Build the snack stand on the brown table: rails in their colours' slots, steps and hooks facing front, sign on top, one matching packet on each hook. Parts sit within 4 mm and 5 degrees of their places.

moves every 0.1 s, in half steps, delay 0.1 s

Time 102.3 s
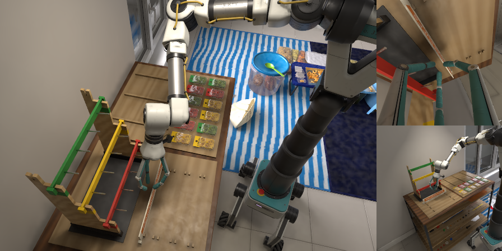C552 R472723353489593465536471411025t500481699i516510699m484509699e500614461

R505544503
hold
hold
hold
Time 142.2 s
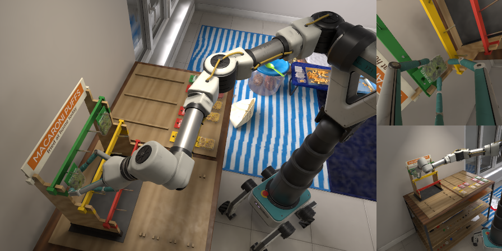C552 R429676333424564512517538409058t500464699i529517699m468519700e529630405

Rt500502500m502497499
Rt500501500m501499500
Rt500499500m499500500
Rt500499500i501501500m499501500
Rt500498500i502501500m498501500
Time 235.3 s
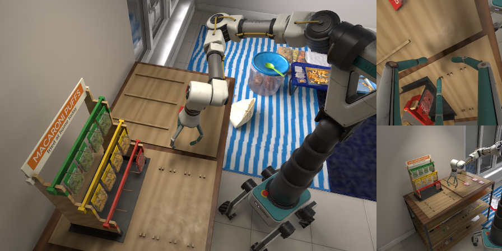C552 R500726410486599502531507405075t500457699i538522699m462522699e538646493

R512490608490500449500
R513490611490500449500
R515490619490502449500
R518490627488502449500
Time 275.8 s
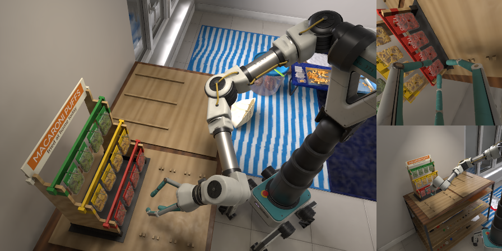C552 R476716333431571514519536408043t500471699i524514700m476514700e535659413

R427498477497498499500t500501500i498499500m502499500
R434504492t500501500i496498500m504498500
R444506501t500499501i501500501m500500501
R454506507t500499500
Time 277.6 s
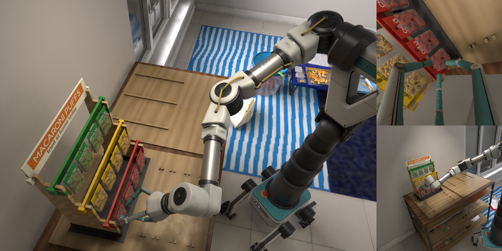C552 R456719327433573513506523403040t500473699i523513699m477513700e538656403

R491508499477526505500
R494504500482518504500
R494500500
R494500502496504501500
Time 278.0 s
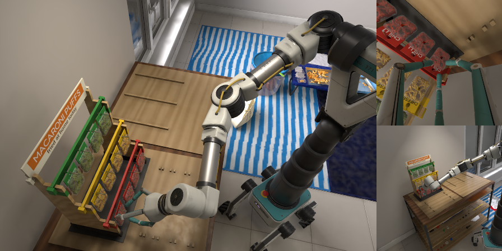C552 R455720327433573513493511401040t500473699i523513699m477513700e539657402

R492498502
R494498502
R494496502
R496496501
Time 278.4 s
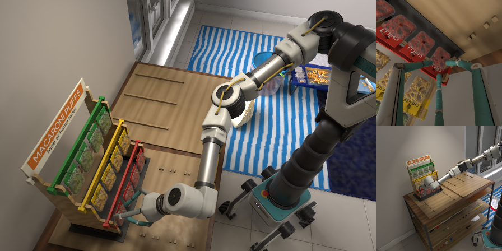C552 R453720327433573513492510401040t500473699i523513699m477513700e540657401

R496496501
R498498501
hold
R504496501504496501500
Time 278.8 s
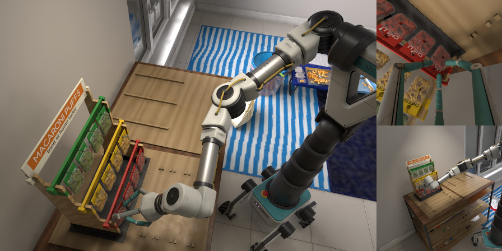C552 R452720328433573513492510401040t500473699i523513699m477513700e540656401

R511494501508492499500
R519490500514486498500
R524490503518480496500
R524488503523474495500
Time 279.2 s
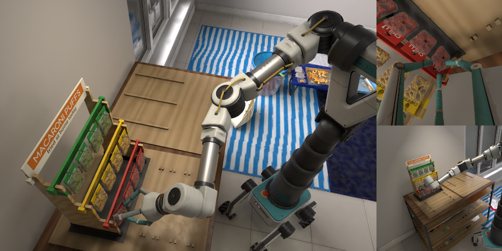C552 R453720328433573513496514401040t500473699i523513699m477513700e539656401

R518488505528468495500
R513486506532466494500
R509486508534464493500
R511486507535464493500
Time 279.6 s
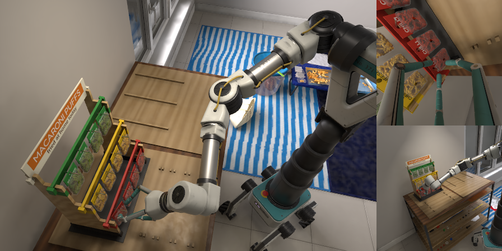C552 R456719329432573512513528405040t500473699i523513699m477513700e537655404

R509486510534464493500
R507488508530468495500
R501490510526472496500
R490494507520480496500
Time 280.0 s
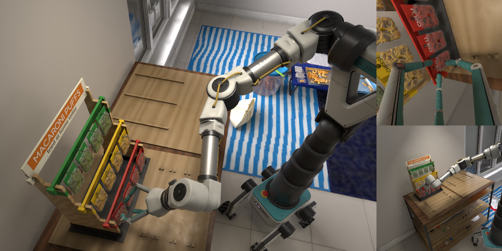C552 R456717330433573513531544416040t500473699i523513699m477513700e535653407

R479496507514486498500
R471498509510490499500
R473500507508492499500
R479504507
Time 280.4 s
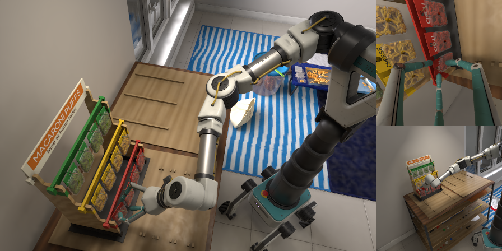C552 R453717331433573513539550422040t500473699i523513699m477513700e534652407

R490510503502496499500e500496494
R498512501
R504512499
R508508498
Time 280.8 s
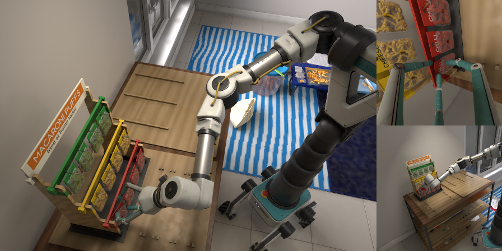C552 R451719332433573513541551424040t500473699i523513699m477513700e534651406

R513504494
R517498493
R517496493
R517496494
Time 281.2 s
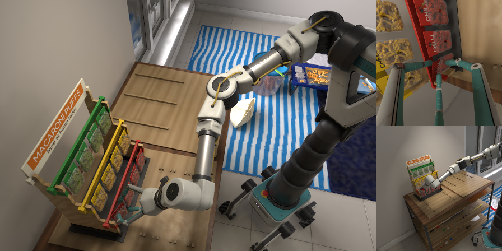C552 R452720331433573512541551424040t500473699i523513699m477513700e535651406

R517496494
R517498494
R517496494
R515498495
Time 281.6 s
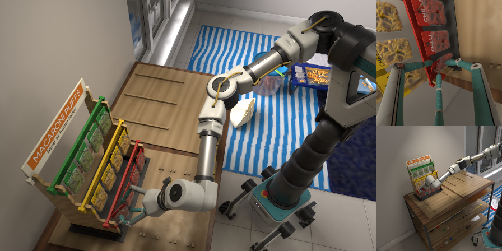C552 R454720330433573512541551424040t500473699i523513699m477513700e535652406

R515496495
R510496497
R506492500
R503488501498504501500
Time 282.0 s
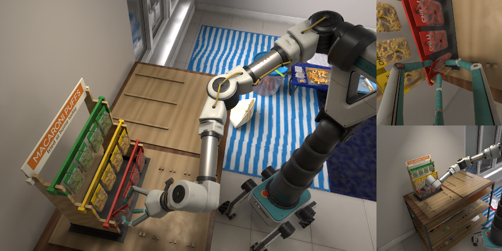C552 R456719329433573512541551424040t500473699i523513699m477513700e535652406

R500480500494508502500
R506478494486516502500
R515478487480522504500
R523486480477526505500
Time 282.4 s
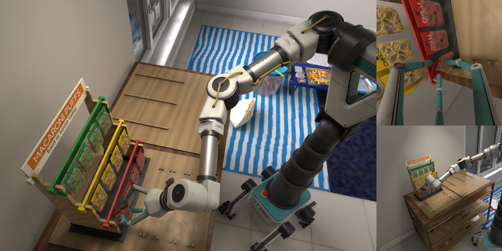C552 R456717329433573513537548420040t500473699i523513699m477513700e535652406

R526496477477526505500
R520508483478524505500
R509518489482520504500
R497514497
